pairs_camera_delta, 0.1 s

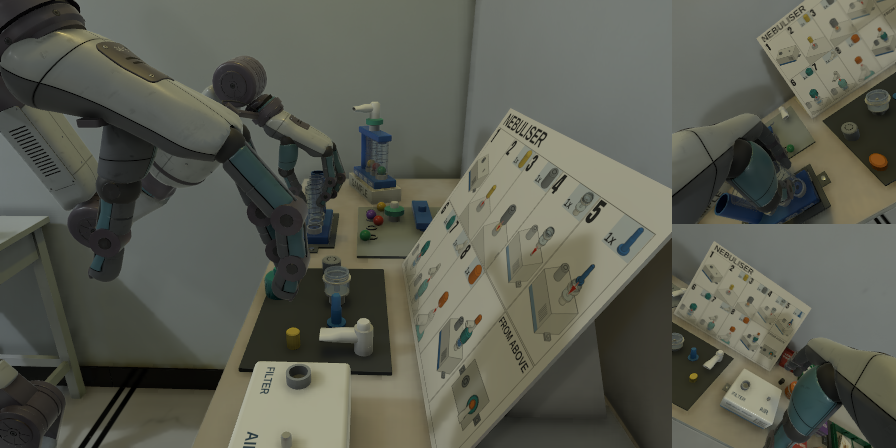R -107 30 355, 2 93 38, 100 2 -8, 119, tips 21 -14 152, 30 130 154, 6 130 155. L -46 -52 909, 6 92 40, -100 3 7, 19, tips 22 -38 152, 30 -75 154, 6 -79 153. Base. Camera 1187, -2 -93 -38

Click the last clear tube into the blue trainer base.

R: position x=+3 y=+0 z=+1 rotation rx=-0.1 ry=+0.0 rz=+0.1 | L: position x=+0 y=+2 z=+2 rotation rx=-0.2 ry=-0.3 rz=+0.9 grip=-1 thumb thumb_x=+0 thumb_y=+1 thumb_z=+1 index index_x=+0 index_y=-1 index_z=+0 middle middle_x=+0 middle_y=-1 middle_z=+1 | base forward=+0 left=+0 turn_left=+0.0
